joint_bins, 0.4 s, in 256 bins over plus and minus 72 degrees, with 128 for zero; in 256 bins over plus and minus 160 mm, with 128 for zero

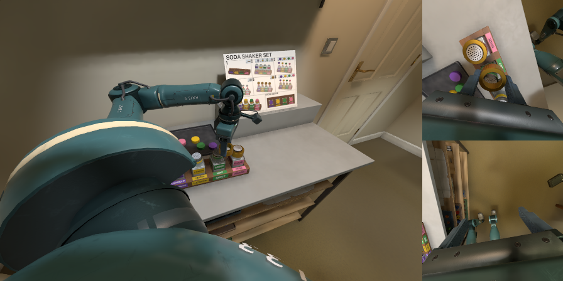R joints 114 39 -101 82 -72 97 -137, 516 -220 280, 0 0 -100, 0 -100 0, 110. L joints 70 80 -65 123 -90 96 164, 352 345 152, -1 0 -100, -85 -53 1, 52. Torso joints 371. Base. Head 54 40. Camera 80 69 509, 45 62 -64, 81 -59 0

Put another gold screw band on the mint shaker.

128 128 128 128 128 128 128 255 129 120 124 126 120 147 133 98 128 128 128 128 128 128
